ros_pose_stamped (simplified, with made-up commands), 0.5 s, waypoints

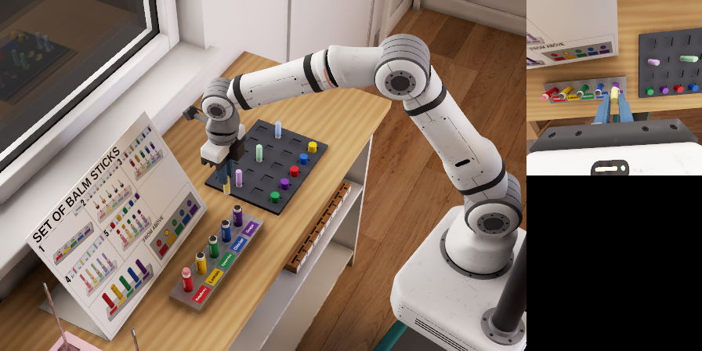R 575 272 978, 0 -1 -100, 16 -99 1, 14. Camera -201 1101 2148, 44 -54 -72, -78 -63 0
pose: {position: {x: 0.5747, y: 0.2723, z: 0.9778}, orientation: {x: 0.997, y: 0.081, z: -0.002, w: 0.003}}
gripper: {position: 0.0138}

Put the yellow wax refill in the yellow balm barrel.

pose: {position: {x: 0.5300, y: 0.4104, z: 0.9806}, orientation: {x: 0.997, y: 0.081, z: -0.002, w: 0.001}}
gripper: {position: 0.0091}
